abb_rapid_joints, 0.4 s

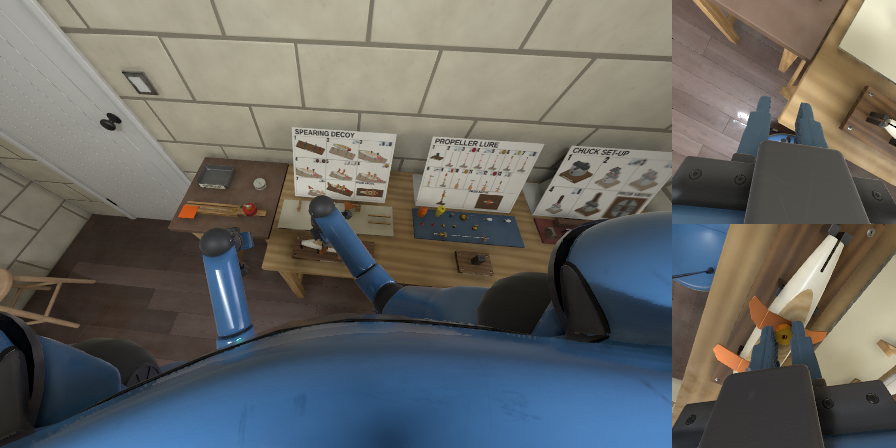R joints -27 11 94 0 -105 -89, 453 -21 94, 0 0 -100, 90 44 0, 18. L joints 6 -9 124 0 -91 0, 456 254 158, 42 4 -91, 10 -99 0, 28. Torso joints 775. Camera 95 -10 863, 48 -7 -87, -15 -99 0
T_ROB_R: MoveAbsJ [-27.4,10.9,94.2,0.1,-105.3,-88.5], vmax, fine, tool0;
T_ROB_R: g_MoveTo 17.6;
T_ROB_L: MoveAbsJ [5.9,-8.7,124.5,0.1,-91.0,0.2], vmax, fine, tool0;
T_ROB_L: g_MoveTo 28.0;
Set_torso [775.4];

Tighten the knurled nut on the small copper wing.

T_ROB_R: MoveAbsJ [-27.4,10.9,94.3,0.1,-105.1,-33.5], vmax, fine, tool0;
T_ROB_R: g_MoveTo 0.0;
